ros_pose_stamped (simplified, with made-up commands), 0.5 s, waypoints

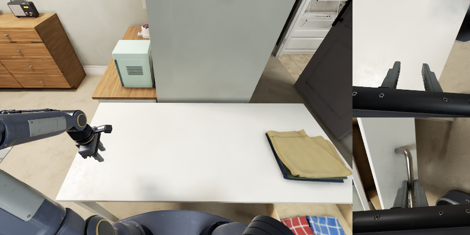R -57 -618 724, 78 -1 -62, -62 0 -78, 11. L 383 318 961, 1 -8 -100, -99 -16 0, 40. Base. Head 0 49. Camera 48 0 1577, 66 0 -75, 0 -100 0
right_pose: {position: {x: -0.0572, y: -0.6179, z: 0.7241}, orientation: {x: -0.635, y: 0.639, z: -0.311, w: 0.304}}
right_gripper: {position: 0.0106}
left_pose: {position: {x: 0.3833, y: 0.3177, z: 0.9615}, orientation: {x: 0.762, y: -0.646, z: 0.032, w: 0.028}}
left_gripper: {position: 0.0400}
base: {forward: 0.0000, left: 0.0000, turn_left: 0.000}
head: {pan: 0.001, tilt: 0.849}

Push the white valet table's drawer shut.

right_pose: {position: {x: 0.1413, y: -0.6190, z: 0.7228}, orientation: {x: -0.633, y: 0.639, z: -0.309, w: 0.308}}
right_gripper: {position: 0.0000}
left_pose: {position: {x: 0.3835, y: 0.3175, z: 0.9614}, orientation: {x: 0.762, y: -0.646, z: 0.031, w: 0.028}}
base: {forward: 0.0001, left: 0.0000, turn_left: 0.000}
